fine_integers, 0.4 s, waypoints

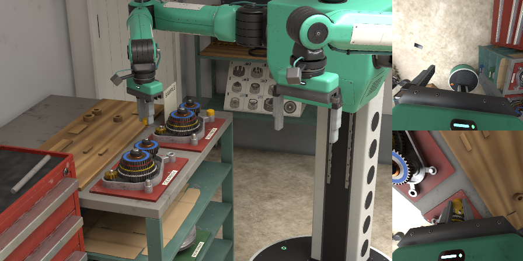R 406 -419 92, 0 -1 -100, -15 -99 1, 24. L 675 236 307, 0 0 -100, 0 -100 0, 110. Base. Camera 1765 771 836, -74 -55 -40, -58 81 -3
40643,-41897,9164,31201,-2395,-14,2398,67522,23582,30661,-31398,-16,36,11000,0,0,0

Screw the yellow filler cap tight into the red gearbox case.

43892,-33964,8604,31300,1901,57,0,67518,23618,30651,-31413,-16,21,11000,-5,-12,4
